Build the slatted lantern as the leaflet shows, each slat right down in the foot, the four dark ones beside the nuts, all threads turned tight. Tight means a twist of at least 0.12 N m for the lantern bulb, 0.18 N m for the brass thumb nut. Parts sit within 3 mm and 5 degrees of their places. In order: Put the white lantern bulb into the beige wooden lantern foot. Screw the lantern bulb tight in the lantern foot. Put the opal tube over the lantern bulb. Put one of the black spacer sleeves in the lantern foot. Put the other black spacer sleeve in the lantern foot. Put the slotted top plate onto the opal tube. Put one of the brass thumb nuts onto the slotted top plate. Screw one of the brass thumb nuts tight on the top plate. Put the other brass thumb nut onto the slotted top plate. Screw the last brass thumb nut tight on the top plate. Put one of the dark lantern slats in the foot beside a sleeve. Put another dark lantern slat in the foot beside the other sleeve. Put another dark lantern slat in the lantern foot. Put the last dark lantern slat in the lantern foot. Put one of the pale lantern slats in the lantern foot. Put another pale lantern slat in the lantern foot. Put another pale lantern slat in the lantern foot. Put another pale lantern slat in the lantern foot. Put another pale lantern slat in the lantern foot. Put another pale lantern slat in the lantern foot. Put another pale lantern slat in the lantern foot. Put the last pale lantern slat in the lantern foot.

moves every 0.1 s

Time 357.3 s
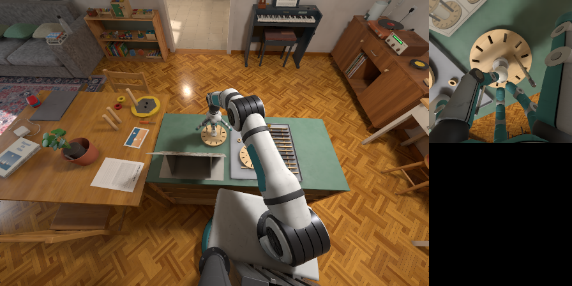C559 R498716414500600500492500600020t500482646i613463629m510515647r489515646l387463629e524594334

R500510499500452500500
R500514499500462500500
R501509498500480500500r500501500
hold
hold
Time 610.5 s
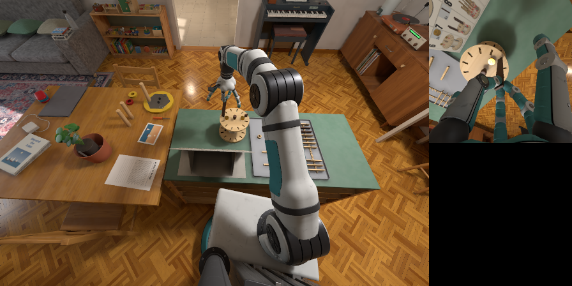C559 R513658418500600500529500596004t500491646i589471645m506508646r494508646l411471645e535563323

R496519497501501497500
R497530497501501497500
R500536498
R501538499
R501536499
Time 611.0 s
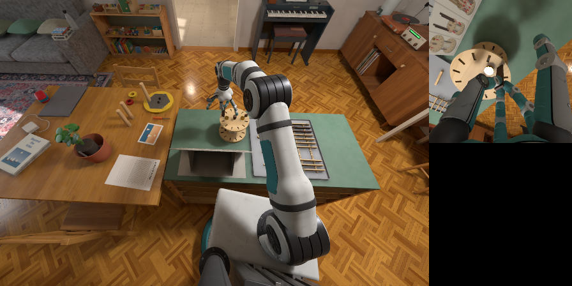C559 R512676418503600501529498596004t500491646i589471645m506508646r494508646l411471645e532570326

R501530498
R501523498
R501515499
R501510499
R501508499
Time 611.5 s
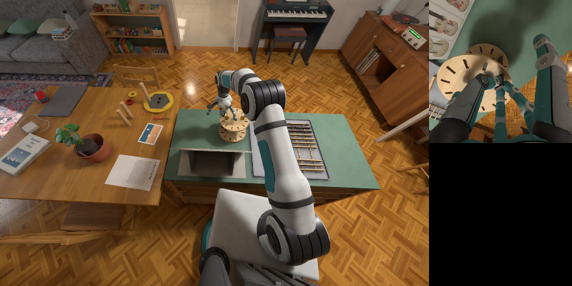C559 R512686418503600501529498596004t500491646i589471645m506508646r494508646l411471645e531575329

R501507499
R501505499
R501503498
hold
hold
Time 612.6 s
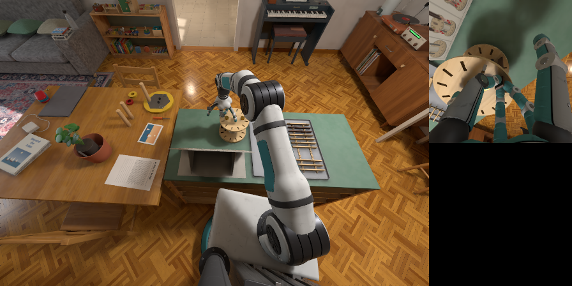C559 R512689418503600501529498596007t500489647i589471645m507510647r493510647l411471645e531577330

R501497499t500499499i502499499m501501499r499501499l498499499
R502490499t500496499m501502499r499502499
R504482499500503500500t500497500
R513471498500510500500i506498497m501501500r499501500l494498497
R523463498500517500500i513496492m501501501l486496492
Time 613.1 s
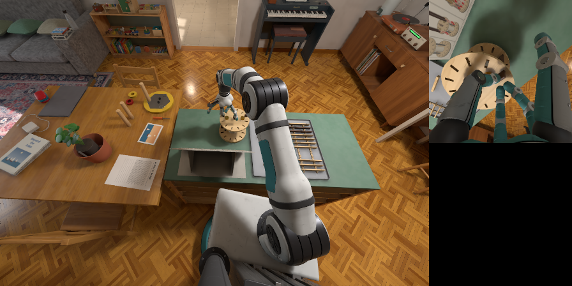C559 R515682418504600501536498593012t500486646i592470644m508511646r492511646l409470644e533573328

R538465496501527499500i513496492l484495490
R551474496501536499500i512496492r500501501l488496492
R560485495501542498500i510497492l491497493
R565494495501546498500i507498494l493497494
R567499495502548498500
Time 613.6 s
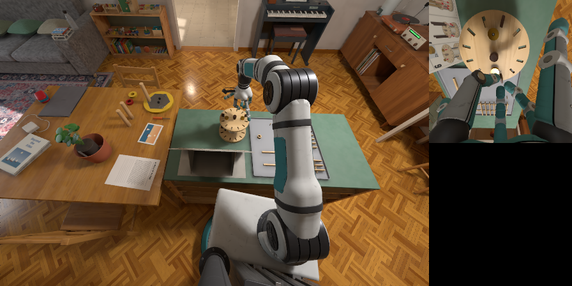C559 R542671416506600500587495550014t500486646i608465634m509512647r491512647l391465632e545563324

R568500495502548497500
R566505495503546497500i504499496l498500499
R563512495503545497500l499500499
R560522495503543497500i504498496
R558530496504542497500i502499498
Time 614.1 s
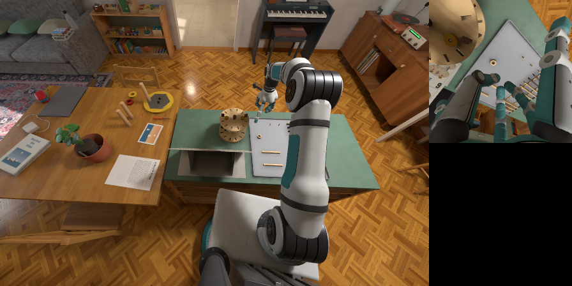C559 R576676414509600498594491466014t500486646i609465633m509512647r491512647l388464629e559566326

R557535496504541496500
R557536496504540496500i504499496
R556536495505540497500i504499496
R556536495505540497500
R555536496505539496500
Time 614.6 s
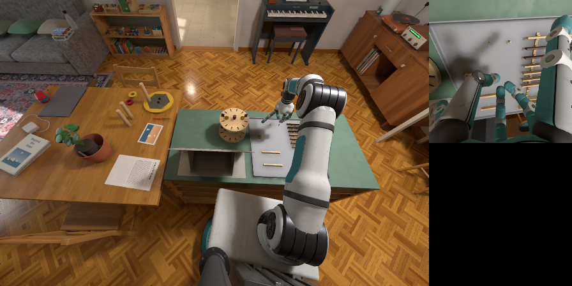C559 R607696412512599496543491410014t500486646i610465632m509512647r491512647l388464629e574581330

R552537496505537496500
R542535497504530497500
R530531497503521498500
R515523498502511498500
R505514499
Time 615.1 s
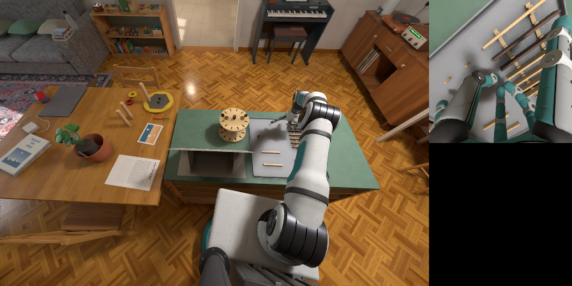C559 R627714410514599495495496400014t500486646i610465632m509512647r491512647l388464629e583600332

R500506500501500499500
hold
hold
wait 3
R499499500
hold
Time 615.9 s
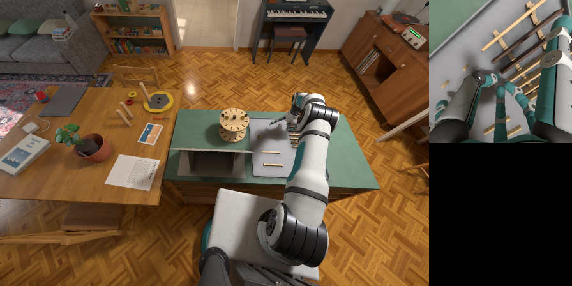C559 R627716411515599496495496400014t500486646i610465632m509512647r491512647l388464629e583601333

hold
hold
R504502498
R508506498
R510510498
R510512499
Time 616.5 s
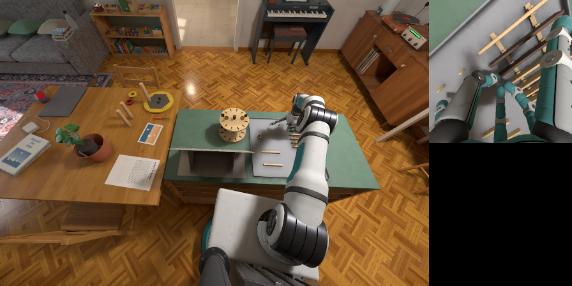C559 R629719411515599496495496400014t500486646i610465632m509512647r491512647l388464629e585605333

R508512499
R504511498
R501508498
R501505499
R500503499
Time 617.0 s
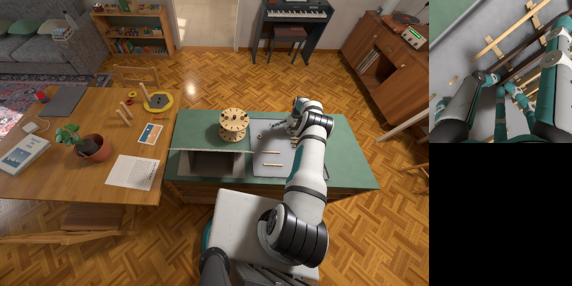C559 R632724411515599496495496400014t500486646i610465632m509512647r491512647l388464629e586611332

R500503498
hold
hold
hold
hold
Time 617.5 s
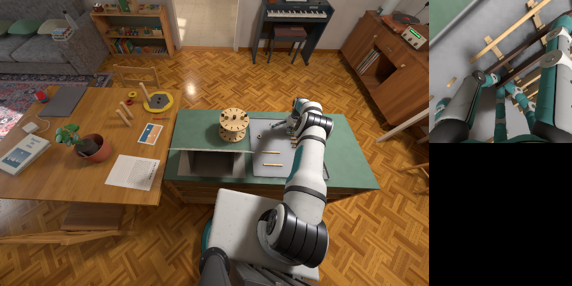C559 R632725411515599496495496400014t500486646i610465632m509512647r491512647l388464629e586612332

hold
Rt500503501i503499497m498497500r502496500
Rt500504501m497496500r503495500
Rt500505500m497496499r503495499
Rt500506499m496495499r504495499
Rt500501500m496495500r503496501
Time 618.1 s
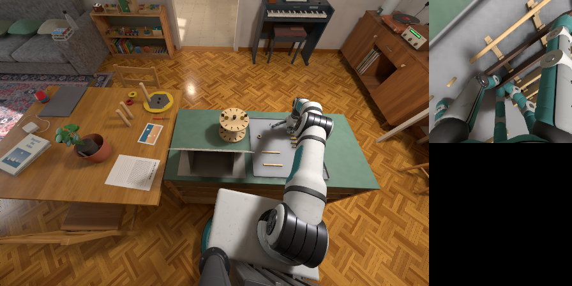C559 R632725411515599496495496400006t500490648i611464631m507509647r493509648l388464629e586612332

Rt500503498i502499498m498498498r503497498
Rt500509494i500499500m495494495r505494494l503501503
Rt500514491i497501503m493491492r508491491l505502504
R500496499t500514491i494502505m492491492r508490491l506502505
R500490499t500513493i492503506l506502505
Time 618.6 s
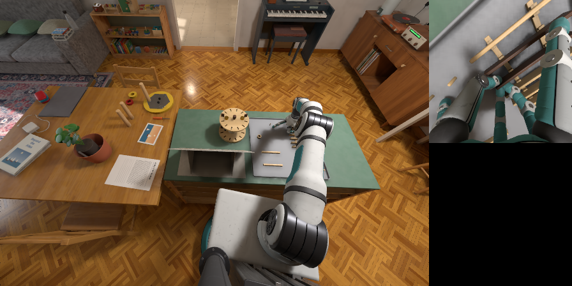C559 R632724411515599496495496400003t500491646i607465635m506508646r494508647l392465633e586612332

R498482496500497500500i493502505m493491493r508490493l506502505
R494475492499493501500i494502505l506502504
R485471485498486502500t500512492i494502504l506502504
R475474476497477503500i494502504l506502504
R466479469497470503500i496501502l507502504
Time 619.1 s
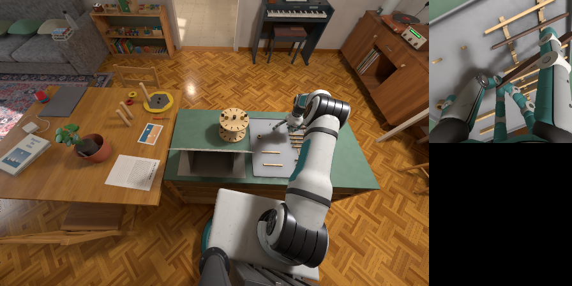C559 R623712403514599497523494403003t500491646i597468641m506508646r494508647l401468640e583591330

R461485465496466504500i496501502l506502504
R459489464496464504500r507490493l506502504
R459491463496464504500i496501502l505502503
R459491463496464504500i496501502l505502503
R459491463497464504500
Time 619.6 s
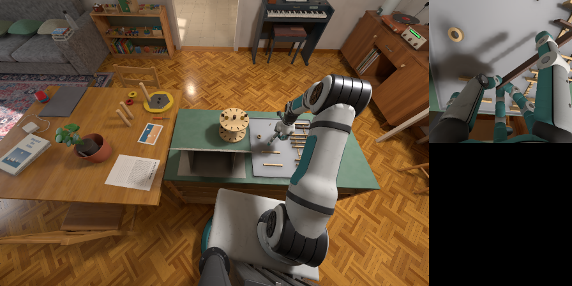C559 R601706384509600498579492439004t500491646i592470644m506508646r494508647l409471644e575568323

R459491463497464504500i497501501m492490493
R459491463497464504500
R460491463498464504500
R460491463499464504500
R460490464499464504500
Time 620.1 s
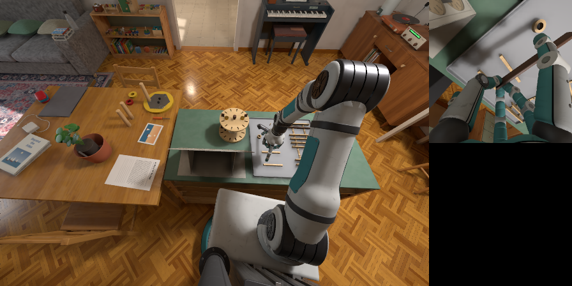C559 R579702365504600500600496503003t500491646i589471645m506508646r494508647l410471645e565553314

R460491465499464503500
R462492474499469503500
R465493489500476503500
R471489504500484502500
R479482516500492501500
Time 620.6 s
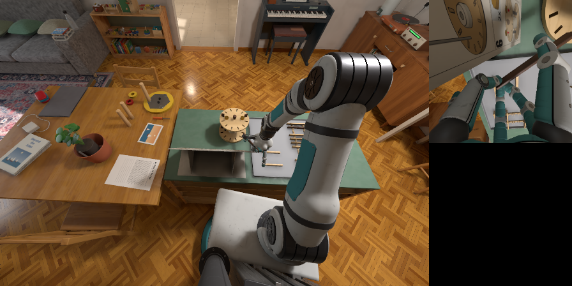C559 R560696358500600500588499547003t500491646i589471645m506508646r494508647l410471645e556546308

R486471519
R492459515
R494452513r507491494
R492451515
R488455522
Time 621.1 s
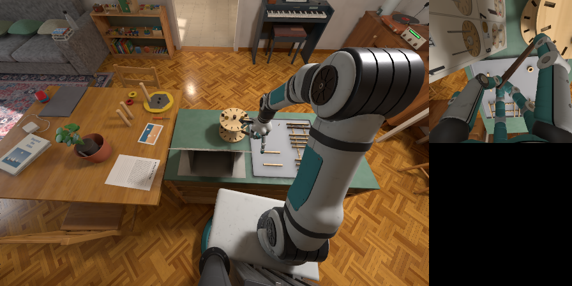C559 R554674368500600501588500548003t500491646i589471645m506508646r493508647l410471645e552538298

R485460528
R483467532
R482475534
R482483533
R483488532
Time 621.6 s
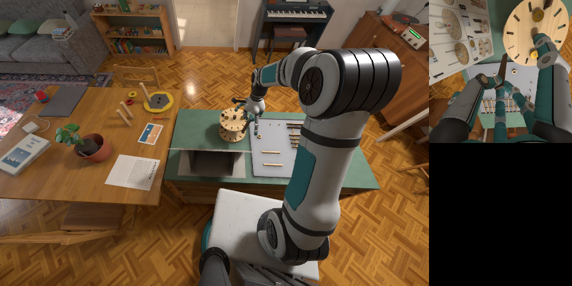C559 R545660386500600500588500547003t500491646i589471645m505508646r494508647l410471645e548540300

R487490525
R492491514
R499485504500497500500
R505476497500494500500
R507468498501488501500
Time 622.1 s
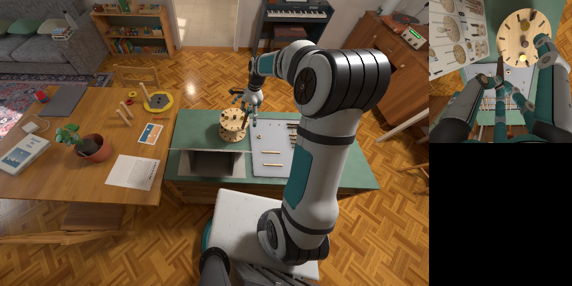C559 R543651391500600500585500553003t500491646i589471645m505508646r493508647l410471645e547541302

R507464504501481501500
R507468514500475500500m492489492
R508480522500470500500
R508496524500469500500
R508508522500470500500
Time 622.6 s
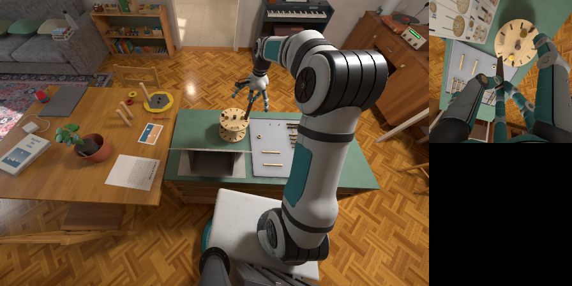C559 R546641401500600500548500588003t500491646i589471645m505508646r493508647l410471645e549542304

R507516516500476500500
R504519509500484500500
R502515503501492500500
R501507500
R501502498
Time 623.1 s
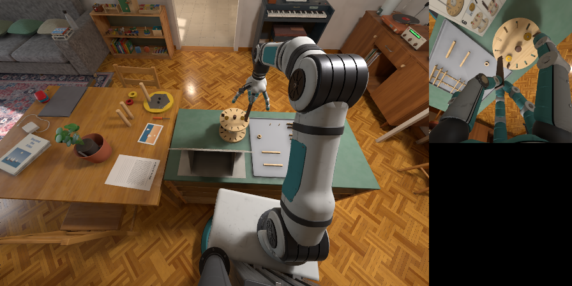C559 R548649405500600500529500596003t500491646i589471645m505508646r493508647l410471645e549547310

hold
hold
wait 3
R502499498
hold
hold
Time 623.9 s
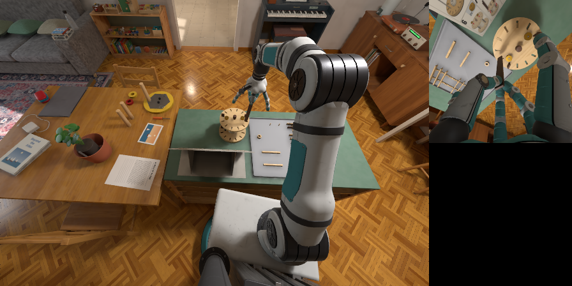C559 R548649405500600500529500596003t500491646i589471645m505508646r493508647l410471645e549547310

hold
R501499499500499499500
R501500499
R500501500500500499500
R501503501501501499500t499512493m492488491r507492494
R501503502501500499500
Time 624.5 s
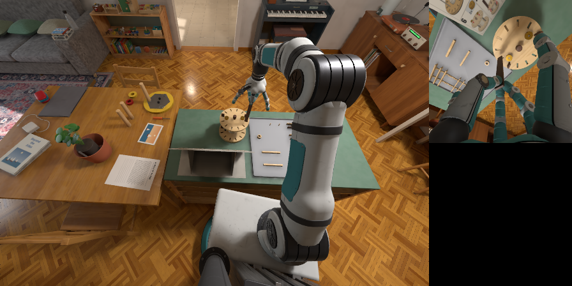C559 R548650406501600501529499596003t500491646i589471645m505508646r493508647l410471645e549548311

R501503502501500498500
R501503501
R501503501501500499500t499512493
R501503500t499512493
R501504499t499512493
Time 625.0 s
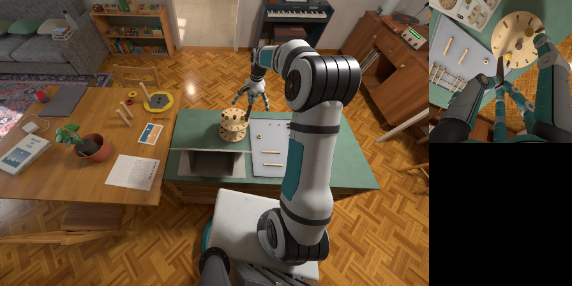C559 R548652407504600502529497596003t500491646i589471645m505508646r493508647l410471645e548549312

R501505499t499512493
R501505499t499512493
R501504499t499512493
R501504498t498512493
R501504498t498512493
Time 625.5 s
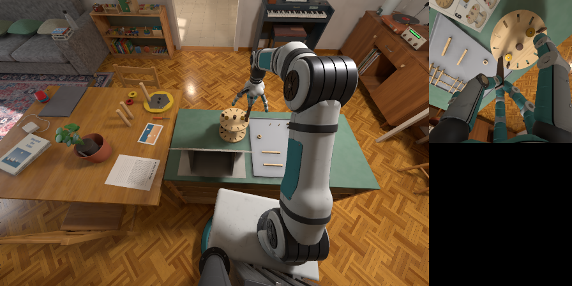C559 R548655407504600502529497596003t500491646i589471645m505508646r494508647l410471645e548550313

R501504498t498512493
R501503499t498512493
R501501499t498512493
R501500499t498512492
Rt498512492
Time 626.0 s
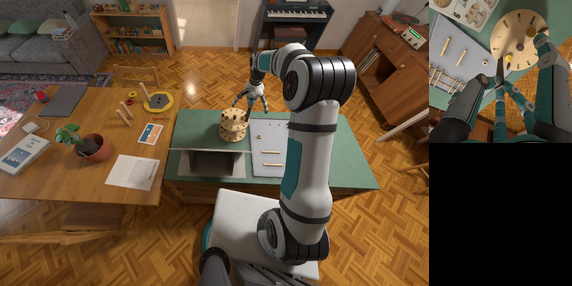C559 R548657407504600502529497596003t500491646i589471645m505508646r494508647l410471645e548550314

Rt498512493
Rt498512493
Rt498512493
R501504498t498512493
R501513498501500500500t498512493
R501524499t498512493
R501533499t498512493
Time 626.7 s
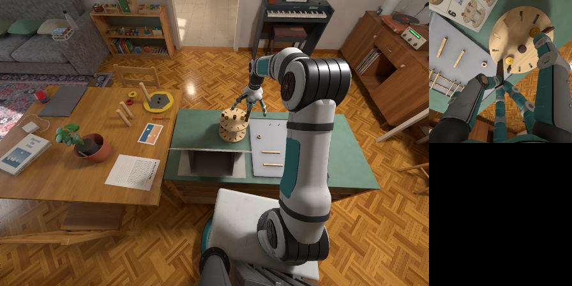C559 R548665407504600502529497596003t500491646i589471645m505508646r494508647l410471645e548552316

R501538499t498512493
R501538499t498512493
R501533498t498512493
R501526498t498512493
R501518499t498512493
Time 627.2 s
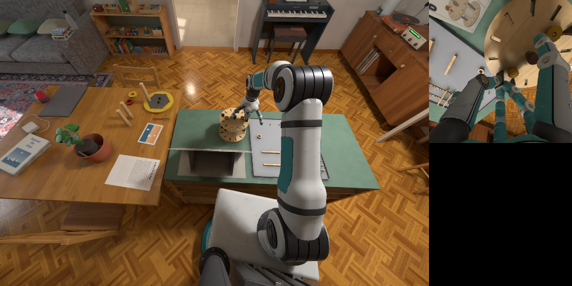C559 R548683407504600502529497596003t500491646i589471645m505508646r494508647l410471645e548560322

R500513499t498512493
R500509499t498512493
R501508498t498512493
R501506498t498512493
R501504499t498512493
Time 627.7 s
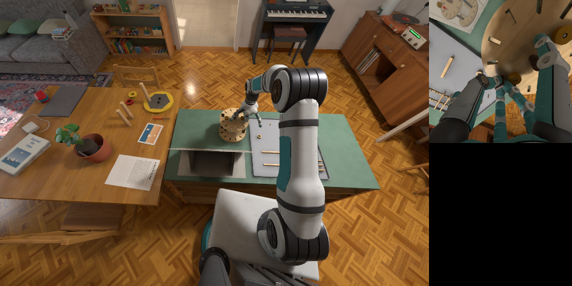C559 R548688407504600502529497596003t500491646i589471645m506508646r494508647l410471645e548563324

R501502499t498512493
Rt498512493
Rt498512493
Rt498512493
Rt498512493
Rt499506497m496494496r503496498
Rt500500499m500499500r500499500
Rt500499500m500501500r500501500
Rm500501500
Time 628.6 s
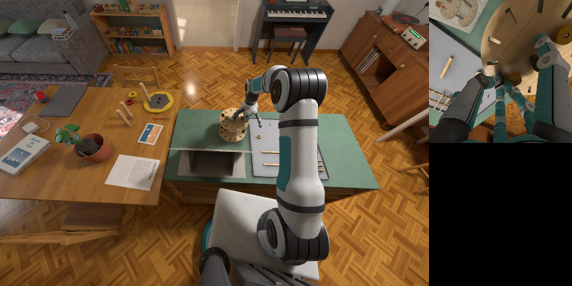C559 R548689407504600503529496596007t500489647i589471645m506509647r493509648l410471645e548563325

Rt500500499m501501499r500501499
R500498499t500499499r500501499
R501494499500501500500t500496500m503503500r498503500
R502487499500502500500t500496500m503503500r498502500
R509478500501509500500i502500499r499502500l498499499
R519471501501519500500t500499500i511497494m501501500l488496493
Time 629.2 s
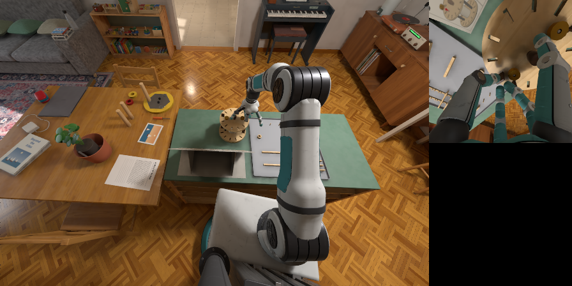C559 R550684407504600503534496594014t500485646i590471645m509512646r491512647l410471645e549561323

R531473503501532499500i513496492l486495491
R541481505502544499500i513496492r500500499l486495491
R549492507503551499500i511496492l488496491
R553501507503553499500i509497494l490497492
R553510507504554499500i507498494l493498494
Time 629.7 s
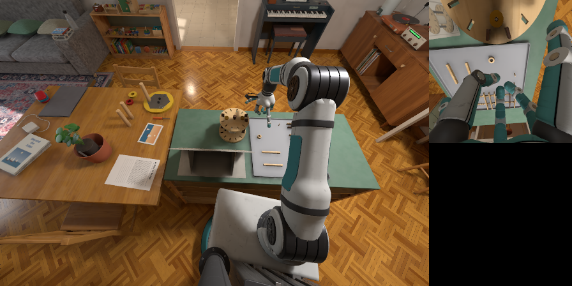C559 R572676411507600502591493540014t500485646i607465634m509512646r491512646l392465633e558561323

R553519507505555499500i505498496
R552527506505555498500l498499498
R552532506506555498500i504499496
R552534507507555498500i502500498
R553534507507555498500
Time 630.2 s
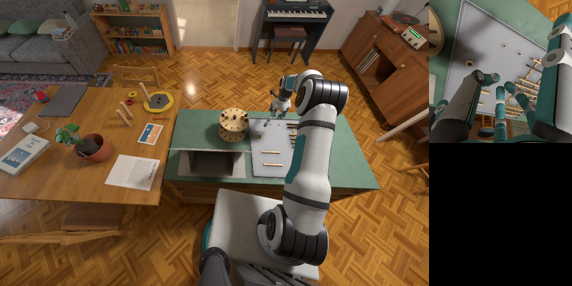C559 R600691415511599501580492441014t500485646i611464630m509512646r491512646l388463629e570576329

R552535507507554498500i502499498
R550535507508553498500
R544534506507546498500
R534532504506535498500i501500499
R521527502504522498500
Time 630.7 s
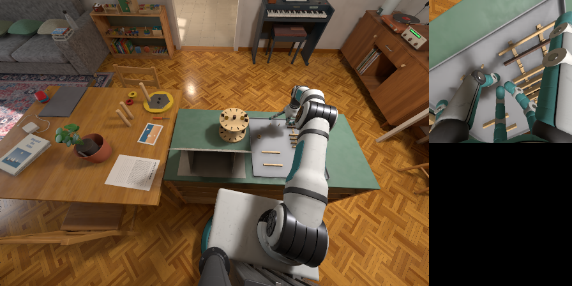C559 R625710418515599500504500400014t500485646i613463629m509512646r491512646l387463629e582601333

R509518501503510499500
R502510500i502499498
hold
R500500499
Ri501500499
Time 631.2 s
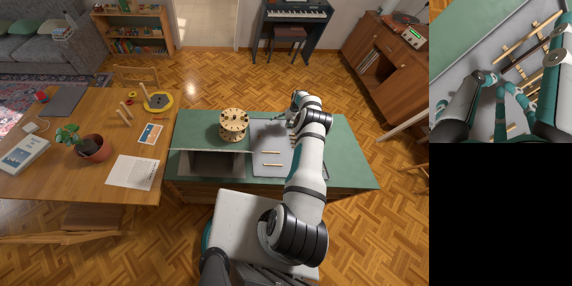C559 R627716419516599501495502400014t500485646i613463629m509512646r491512646l387463629e583607333

hold
R502501499
R505504498
R508508498
R510512498
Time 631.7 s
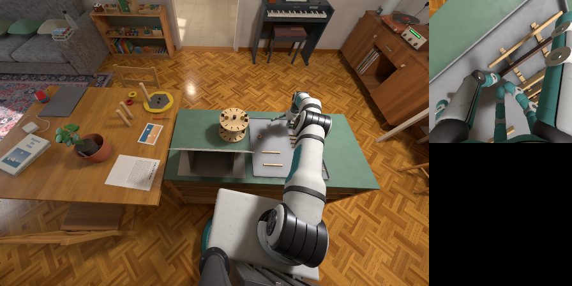C559 R630719419516599501495502400014t500485646i613463629m509512646r491512646l387463629e584611333

R509513499
R505512499
R502509498
R501507498
R500505499
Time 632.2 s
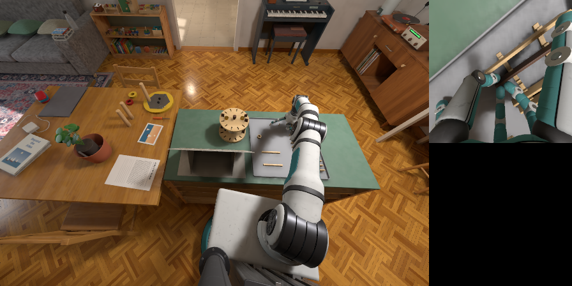C559 R632724419516599501495502400014t500485646i613463629m509512646r491512646l387463629e585619333

R500503499
hold
hold
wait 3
R499499499
hold
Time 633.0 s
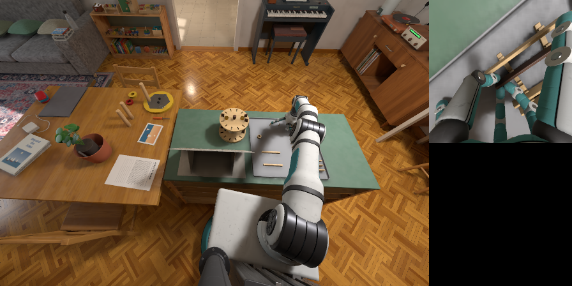C559 R632725419516599501495502400014t500485646i613463629m509512646r491512646l387463629e585621333

hold
hold
Rt500503500m498498500r502498500
Rt500504500m498497500r503497500
Rt500504500m497497500r503496500
